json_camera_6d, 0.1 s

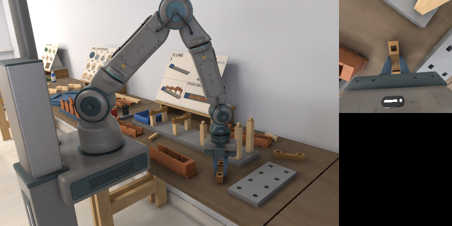R 184 210 1002, 6 95 32, 97 2 -25, 21. Base. Camera 548, -5 -95 -32
{"arm": {"position": [0.184, 0.210, 1.002], "rotation": [0.241, -0.325, 0.915, 0.969, 0.021, -0.248], "gripper": 0.021}, "base": [0.000, 0.000, 0.000]}

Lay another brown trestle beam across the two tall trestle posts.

{"arm": {"position": [0.184, 0.166, 1.008], "rotation": [0.296, -0.323, 0.899, 0.953, 0.040, -0.299], "gripper": 0.010}, "base": [0.000, 0.000, 0.000]}
